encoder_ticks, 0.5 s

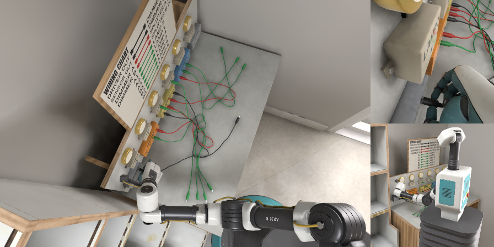R joints 35 2 58 -34 -84 128, 585 -367 848, 48 -7 -88, -44 -88 -17, 4, tips 16 33 106, 18 60 108, 6 45 63, -10 43 56, -22 42 51. Torso joints 384. Base. Camera 339 -236 1985, 5 -29 -96, -100 1 -6
2443,2074,2703,1662,1097,3508,4,16,33,106,18,60,108,6,45,63,-10,43,56,-22,42,51,384,0,0,2048

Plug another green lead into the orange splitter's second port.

2438,2074,2729,1663,1080,3496,9,17,30,107,18,65,108,6,43,70,-10,42,60,-21,40,57,384,0,0,2048
